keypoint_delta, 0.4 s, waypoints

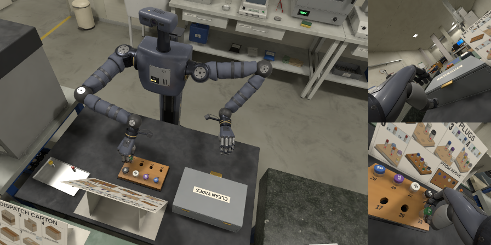R -223 1139 665, 3 100 -2, -45 0 -89, 14, tips 14 31 124, 24 59 125, 7 60 125, -10 43 56, -22 41 51. L 266 1047 673, -5 70 -72, 4 72 69, 50, tips 15 -15 124, 21 -79 126, 4 -79 125, -12 -80 122, -27 -82 110. Base. Camera 2005, 5 77 63, 100 -6 0

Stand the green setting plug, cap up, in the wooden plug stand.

R500512501493500488506500513t506529488i496483492m499487494r500500500l500500500 L500500499500497498500504504t500499500i500500500m500500500r500500500l500500500 B500500500
